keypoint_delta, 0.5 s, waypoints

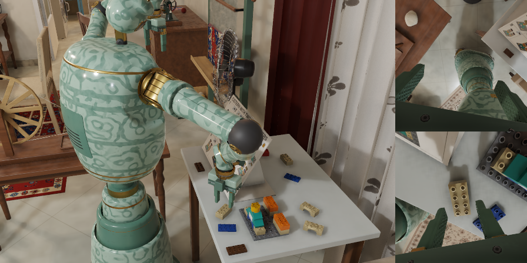R 86 872 1039, 0 100 -1, 84 0 -54, 45. L -189 446 1577, 0 100 1, 65 1 -76, 110. Base. Camera 932, -1 49 87, 100 1 0

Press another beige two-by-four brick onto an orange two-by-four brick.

R500512502502500502498500498 L499500498501500502501499503 B500500500
